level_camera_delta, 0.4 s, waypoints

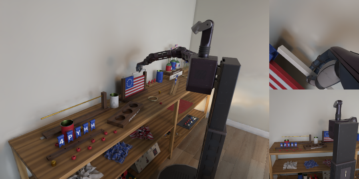R 51 453 1638, -20 98 10, -80 -22 55, 8, tips 12 29 104, 18 50 105, 3 50 105, -11 48 102, -23 46 92. Base. Camera 701, 1 37 93, 100 -3 0

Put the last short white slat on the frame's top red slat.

R501510499510500512492t499513496i500492497m500497499r500497499l500499500 B500500500
